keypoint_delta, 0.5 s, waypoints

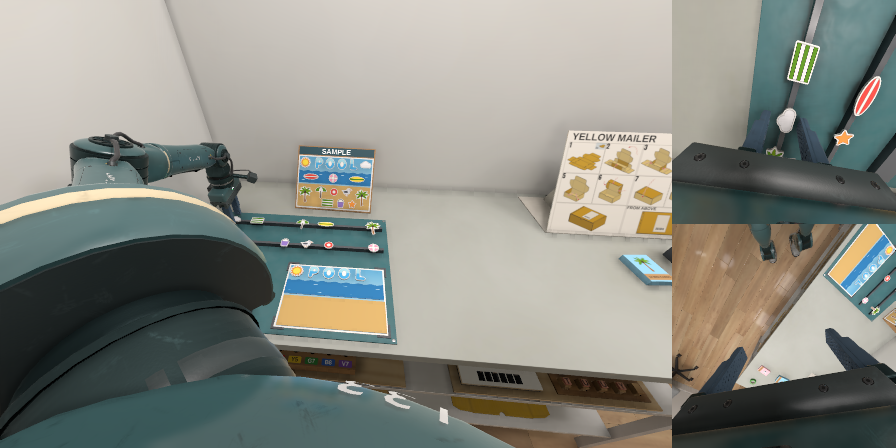R 328 43 124, 0 100 0, -71 0 71, 110. L -322 519 613, 0 100 0, -8 0 -100, 38. Base. Head 45 42. Camera 548, 0 67 74, 100 0 0

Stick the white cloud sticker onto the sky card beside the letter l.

R500500500 L500501500501501517498500483
